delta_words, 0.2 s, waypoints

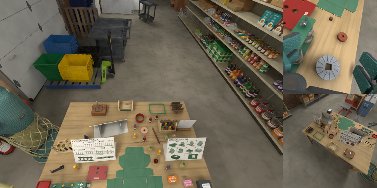R -539 1358 21, 72 69 8, 16 -4 -99, 108. Base. Camera 1518, 4 75 66, 100 -6 0

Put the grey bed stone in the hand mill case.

R right 19 down 65 near 31 tipaway 3 cw 3 tipright 6 B500500500
